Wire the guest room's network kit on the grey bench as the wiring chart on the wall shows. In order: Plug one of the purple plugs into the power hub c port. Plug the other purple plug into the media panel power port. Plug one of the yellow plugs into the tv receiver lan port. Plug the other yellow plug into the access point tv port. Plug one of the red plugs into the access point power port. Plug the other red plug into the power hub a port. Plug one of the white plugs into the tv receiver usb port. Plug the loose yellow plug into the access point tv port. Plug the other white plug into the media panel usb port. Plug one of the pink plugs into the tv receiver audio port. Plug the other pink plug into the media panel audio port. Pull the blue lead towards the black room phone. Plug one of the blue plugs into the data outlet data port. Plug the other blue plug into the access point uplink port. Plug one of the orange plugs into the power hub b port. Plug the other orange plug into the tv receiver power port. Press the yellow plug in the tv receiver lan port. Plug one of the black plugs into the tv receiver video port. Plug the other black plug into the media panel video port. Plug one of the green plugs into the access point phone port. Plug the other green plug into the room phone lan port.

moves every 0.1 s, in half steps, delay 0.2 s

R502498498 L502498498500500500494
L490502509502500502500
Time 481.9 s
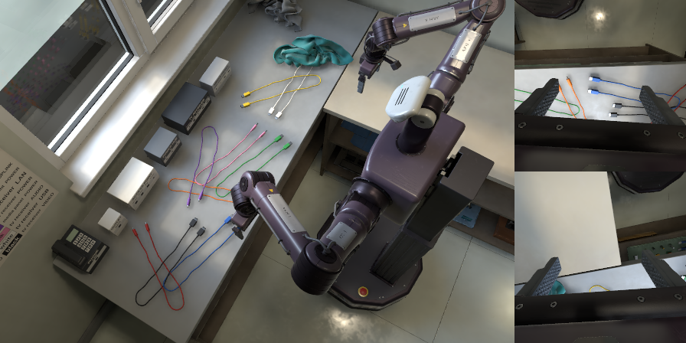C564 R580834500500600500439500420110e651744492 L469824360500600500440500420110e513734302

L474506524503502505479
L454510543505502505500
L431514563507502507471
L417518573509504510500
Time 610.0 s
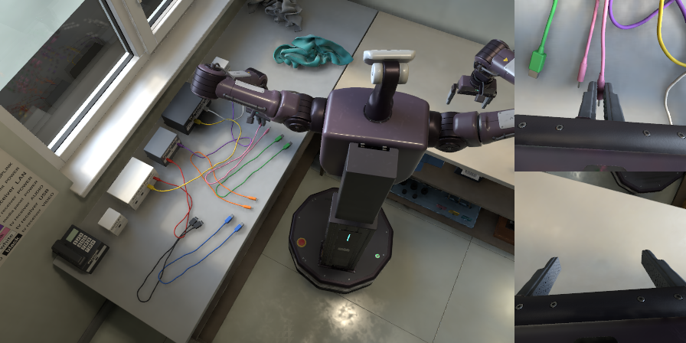C564 R662834467500600500402500522110e686744399 L474880488500600500412500547009e444754449

L420478507500434498500
L417482509500430500500
L417488509500430502500
L416492506500430502500
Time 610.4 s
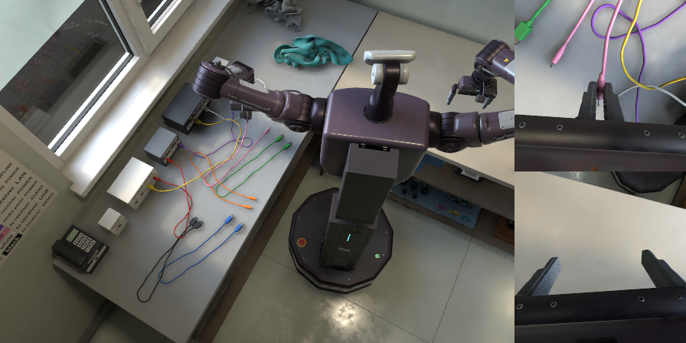C564 R663834467500600500402500522110e686744399 L459871490500600500400500505009e447745441

L418498507502430500500
L418504507502432500500e491516503
L416510506502432502500
L417514509502434502500
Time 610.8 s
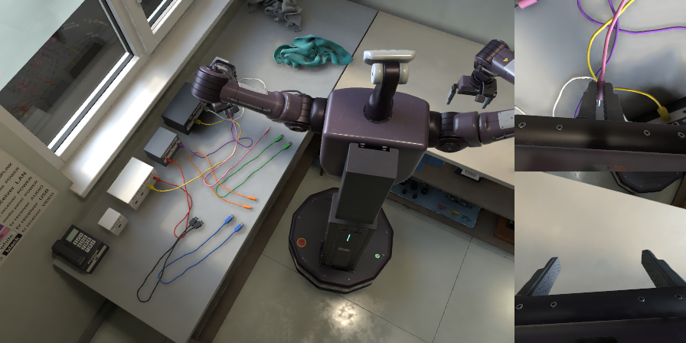C564 R662834467500600500402500522110e686744399 L440869493500600501412500452009e446746439

L427526512502450502500
L439538516500468502500
L457538515500484500500
L474530512
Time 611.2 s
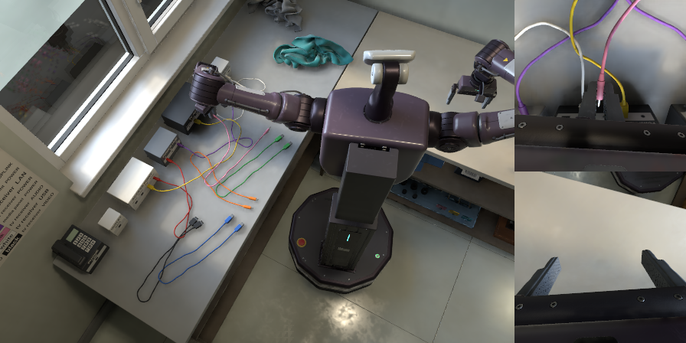C564 R662834467500600500402500522110e686744399 L424872495499600501441500419009e443753441

L489516504
hold
L503496496
hold
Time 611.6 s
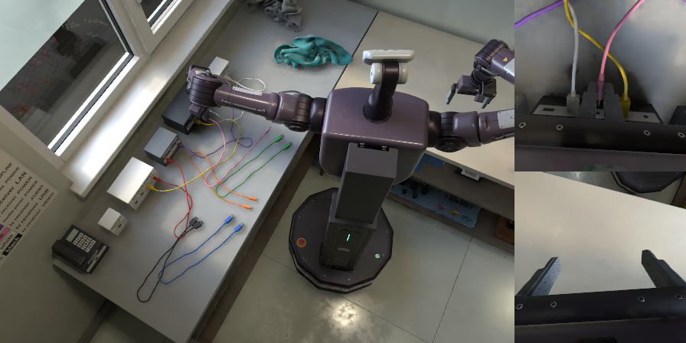C564 R662834467500600500402500522110e686744399 L415880498499600501450500413009e440761445

hold
hold
hold
L502498498
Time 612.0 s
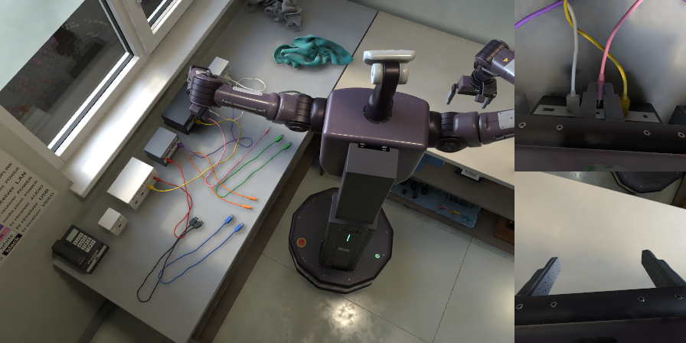C564 R662834467500600500402500522110e686744399 L416880498499600501450500413009e441761445

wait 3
L498496502
L493496503
L491496503
L491498503
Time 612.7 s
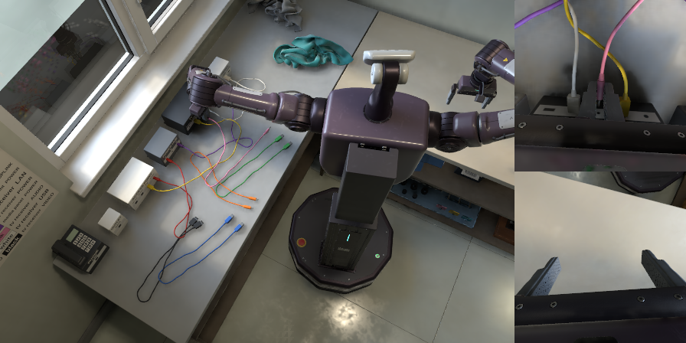C564 R662834467500600500402500522110e686744399 L415880499499600501450500414009e440761445

L491498503502500502500
L491498503
L489496504
L491498505
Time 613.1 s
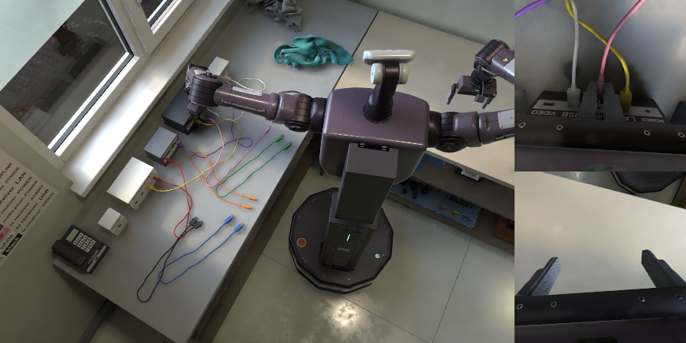C564 R662834467500600500402500522110e686744399 L413880500498600501450500414009e440762446

L489498506502500502500
L487498506
L487498508504500503500
L485498508503500505500
